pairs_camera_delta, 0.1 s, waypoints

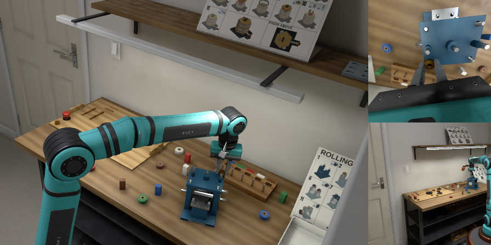R 144 184 1327, -9 84 53, -99 -12 3, 24. Base. Camera 1014, 9 -84 -53

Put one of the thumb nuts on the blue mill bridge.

position x=-1 y=+0 z=+0 rotation rx=-3.3 ry=+30.3 rz=+19.2 grip=-24 | base forward=+0 left=+0 turn_left=+0.0
